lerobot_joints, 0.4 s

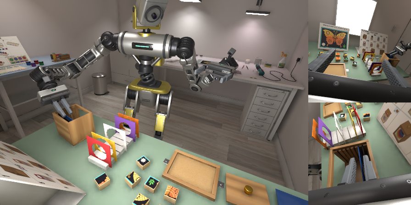R joints 26 48 -19 97 -88 72 -51, 485 -213 129, 28 72 -64, 93 -36 0, 18. L joints -31 16 75 139 -61 74 -41, 261 350 300, 86 -51 -7, -51 -86 3, 110. Torso joints 397. Base. Camera 943 281 501, -86 -21 -47, -26 97 5
{"right_j1.pos": 25.9, "right_j2.pos": 47.7, "right_j3.pos": -18.9, "right_j4.pos": 97.3, "right_j5.pos": -88.2, "right_j6.pos": 72.5, "right_j7.pos": -50.9, "right_grip.pos": 17, "left_j1.pos": -31.2, "left_j2.pos": 15.8, "left_j3.pos": 75.2, "left_j4.pos": 139.0, "left_j5.pos": -61.0, "left_j6.pos": 74.4, "left_j7.pos": -41.5, "left_grip.pos": 100, "t1.pos": 397.3, "forward.pos": 0.0, "left.pos": 0.0, "turn_left.pos": 0.0}

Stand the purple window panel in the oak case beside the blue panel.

{"right_j1.pos": 29.1, "right_j2.pos": 46.9, "right_j3.pos": -21.2, "right_j4.pos": 102.8, "right_j5.pos": -90.1, "right_j6.pos": 73.2, "right_j7.pos": -43.7, "right_grip.pos": 17, "left_j1.pos": -31.2, "left_j2.pos": 15.8, "left_j3.pos": 75.2, "left_j4.pos": 139.0, "left_j5.pos": -61.1, "left_j6.pos": 74.4, "left_j7.pos": -41.5, "left_grip.pos": 100, "t1.pos": 397.3, "forward.pos": -0.1, "left.pos": 0.1, "turn_left.pos": 0.0}
